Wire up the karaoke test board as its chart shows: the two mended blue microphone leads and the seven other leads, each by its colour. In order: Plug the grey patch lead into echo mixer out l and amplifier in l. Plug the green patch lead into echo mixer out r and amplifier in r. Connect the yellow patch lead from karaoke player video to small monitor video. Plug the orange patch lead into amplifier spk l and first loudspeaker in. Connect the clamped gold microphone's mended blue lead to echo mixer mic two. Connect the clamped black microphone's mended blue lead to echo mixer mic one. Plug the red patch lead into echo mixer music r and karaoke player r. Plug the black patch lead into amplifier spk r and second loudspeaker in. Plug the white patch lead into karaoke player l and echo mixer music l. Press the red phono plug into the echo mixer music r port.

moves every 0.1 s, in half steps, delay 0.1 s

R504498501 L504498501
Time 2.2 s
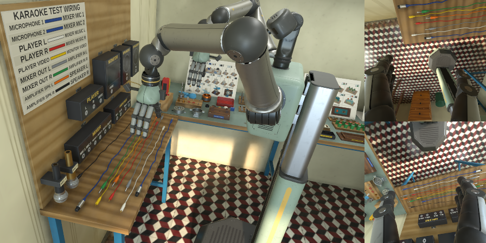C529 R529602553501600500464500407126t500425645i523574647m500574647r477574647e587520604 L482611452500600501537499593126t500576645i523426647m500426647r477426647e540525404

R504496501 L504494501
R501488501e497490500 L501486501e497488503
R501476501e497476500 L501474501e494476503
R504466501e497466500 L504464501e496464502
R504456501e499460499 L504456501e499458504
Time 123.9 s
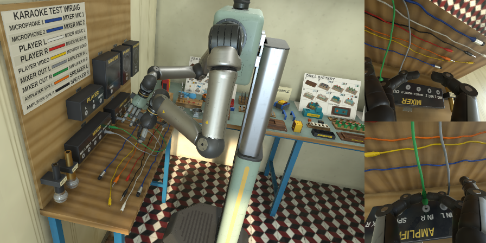C529 R446674573461592500484493402006t500486629i523578645m500510632r477586642e536614622 L464665506460591493517500401020t500520629i523397629m500482631r477398630e536620438

R483500504
R483500504
R483498504
R483498504m500485491
R482498505t500512491m500482489
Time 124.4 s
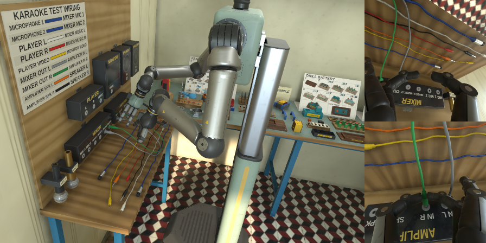C529 R441675574461592500484494401006t500486628i523578645m500510632r477586642e533613621 L464665506460591493517500401020t500520629i523397629m500482631r477398630e536620438

R483500504t500514490m500479487
R479498505t500515489m500476484
R476498505t500517488m500474482
R476498505t500517489m500471476
R475496507
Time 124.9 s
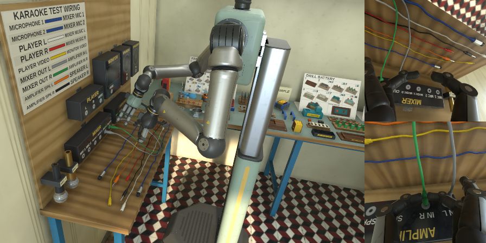C529 R439675574461592500484494401007t500486628i523578645m500510632r477586642e530612620 L464665506460591493517500401020t500520629i523397629m500482631r477398630e536620439

R480494506
hold
hold
R492496503 L500500494500496500500
R494498503t500514491m500477483 L497504489499492501500t500499500m500501500
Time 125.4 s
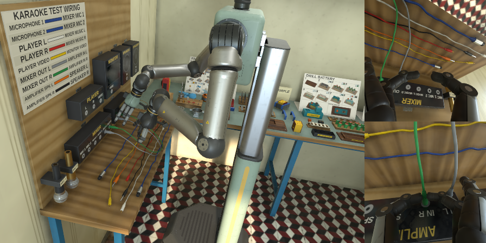C529 R436675575461592500484494401006t500486628i523578645m500510632r477586642e529611620 L464665506460591493517500401020t500520629i523397629m500482631r477398630e536620439

R497500503t500505497m500491495r500501500 L495506482499486501500
R501500501t500499500m500499500 L495508476500480500500
Rm500500501 L494510468500474500500
Rt500499500m500501501 L494512462500470503500
Rt500499500m500501500r500498501 L493512458500466503500
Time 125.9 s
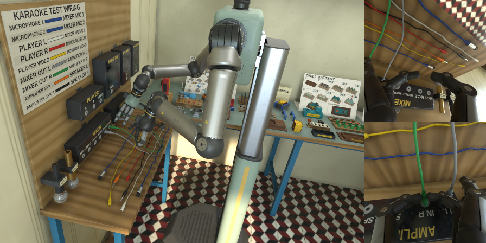C529 R436675575461592500484493401008t500485628i523578645m500511632r477586641e529612620 L462668500461591486533500405019t500519629i523397629m500483631r477398630e535619436

R501498501t500498500i500502499m500501499r500499501 L492512455499464501500
R508490500t500494500i500505498m500505499r500502499 L492514455500464500500
R518480498t500493500i500513493m500508498r500510493 L491514456500464503500
R534474496t500496501i500516491m500506499r500508495 L494512456500464503500
R551474492t500500501i500515491m500502500r500511492 L492512455499464501500
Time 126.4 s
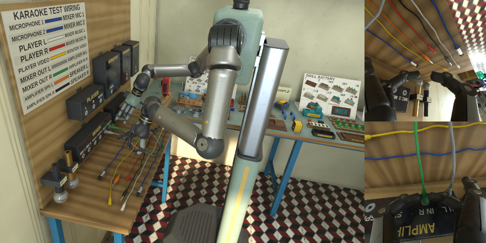C529 R438673575461592500484493402018t500480628i523583643m500516631r477589640e531612620 L459672488467591474562501422019t500519629i523397629m500483631r477398630e535618434

R573482488t500502500i500512491 L492514455499464501500
R589494486501502499500m500499500r500507494 L490514455499466501500
R599502487501508499500t500502500r500505496 L490514455499464501500
R599506490501516501500i500504496 L491512456500464503500
R583512498501526501500r500502498 L490512455500464503500
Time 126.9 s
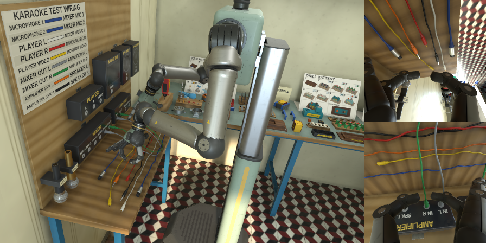C529 R458669571461592501482494402020t500480628i523598634m500518631r477601631e545619619 L456676475477590464585501448019t500519629i523397629m500483631r477398630e536619435

R561514507503534500500 L491514454499464501500
R546514512503536500500i500507494 L490514455499466501500
R539514514501536499500 L488514457500466503500
R536512514501536499500i500504496 L490514455500464503500
R534512513503536500500 L488514454499464501500
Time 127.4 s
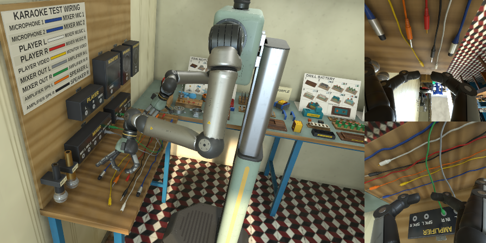C529 R474673574464592515453495412019t500481629i523602630m500518631r477602629e558622619 L453680462489590458598503479019t500519629i523397629m500483631r477398630e536620438

R533512514504536501500 L481526453499468501500
R533512514501536501500 L474542457500474503500
R532514516501536501500 L472548466500482503500
R532512516503536500500 L474546476500492500500
R533512517503536500500 L480536487500498500500
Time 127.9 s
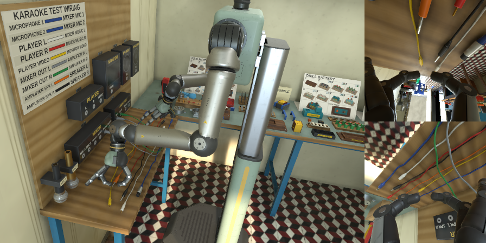C529 R483676578471592528426497433019t500481629i523602629m500518631r477602629e563622619 L448690450500590456600504507019t500519629i523397629m500483631r477398630e530621442

R532512516503536500500 L487526493
R519512518503536500500
R504512520501536501500 L500500500
R483512525501536501500
R463512528503536500500
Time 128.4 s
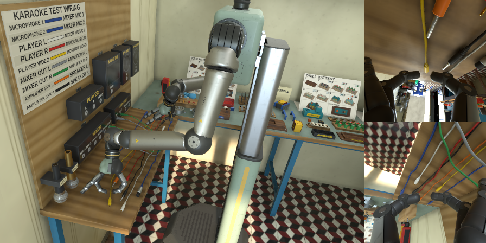C529 R489680583483591538407498463019t500481629i523602629m500518631r477602629e565623617 L444696448501590456600503508019t500519629i523397629m500483631r477398630e526621443

R440512532503536500500
R426516536501534501500
R425526540501528501500
R434538540501522501500
R452544535500514503500
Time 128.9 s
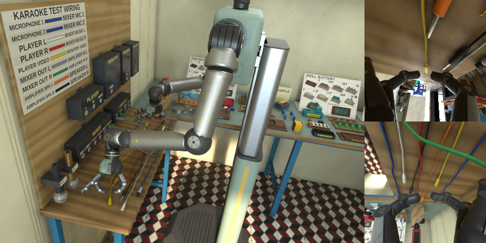C529 R473685592497590544400499494019t500481629i523602629m500518631r477602629e551623611 L444696448500590456600503508019t500519629i523397629m500483631r477398630e526621443

R470544530499506501500
R483536522 L503498500
R489524515
R496510507
R500502503
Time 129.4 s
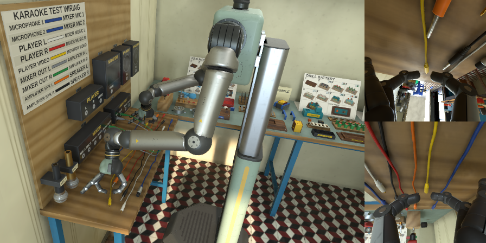C529 R464696599500590544400499502019t500481629i523602629m500518631r477602629e540620612 L444696448500590456600503508019t500519629i523397629m500483631r477398630e526621443

hold
hold
R503504506500498503500 L503502497499502501500
R502514510500496503500 L502508491499506501500
R501520514499496501500 L504516487499512501500
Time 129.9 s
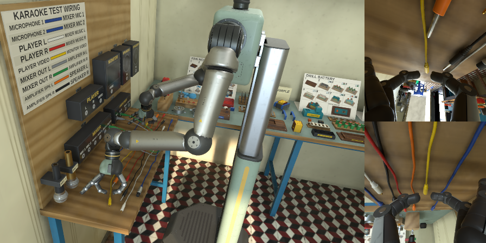C529 R464698600498590544400498500019t500481629i523602629m500518631r477602629e540619613 L444697447499590456600504507019t500519629i523397629m500483631r477398630e526621442

R501524514499496501500 L504522484500514503500
R500522508500496503500 L504522487500508503500
R502518504 L504520493499504501500
R501514501 L501516499
R501510501 L503512500
